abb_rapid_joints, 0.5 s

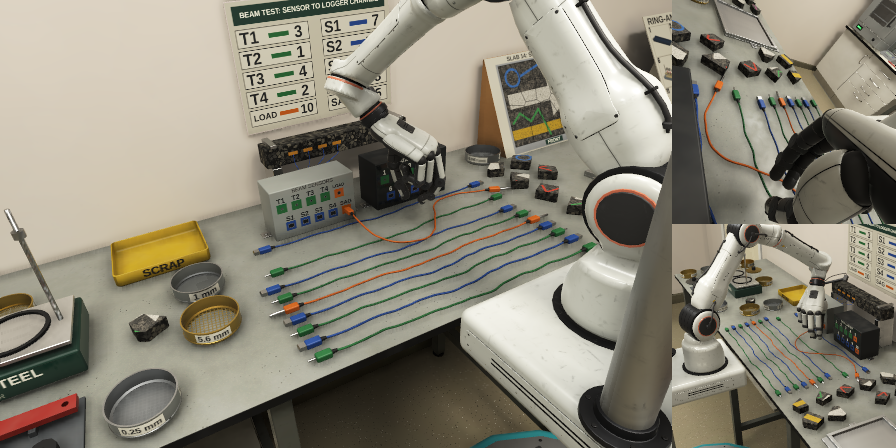R joints -12 31 93 -53 106 122, 554 12 79, 3 -2 -100, -72 -70 -1, 19, tips 22 46 177, 33 86 178, 9 87 178, -14 57 94, -30 55 84. Torso joints 468. Base. Camera -234 552 539, 80 -34 -49, -44 -90 -9
MoveAbsJ [-12.4,31.4,92.9,-53.1,105.6,122.0], vmax, fine, tool0;
g_MoveTo 19.3;
Set_thumb [21.5,45.8,177.1];
Set_index [33.5,86.2,178.1];
Set_middle [9.0,86.5,178.1];
Set_ring [-13.9,56.9,93.6];
Set_little [-30.4,54.9,84.4];
Set_torso [468.4];
Set_base [0.0,0.0,0.0];

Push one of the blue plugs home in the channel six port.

MoveAbsJ [-2.1,29.9,95.8,-48.3,108.0,129.9], vmax, fine, tool0;
g_MoveTo 19.4;
Set_thumb [21.4,45.8,177.1];
Set_index [33.5,86.1,178.1];
Set_middle [9.0,86.5,178.2];
Set_ring [-14.0,56.9,93.5];
Set_little [-30.1,54.9,84.6];
Set_base [0.1,0.1,0.0];
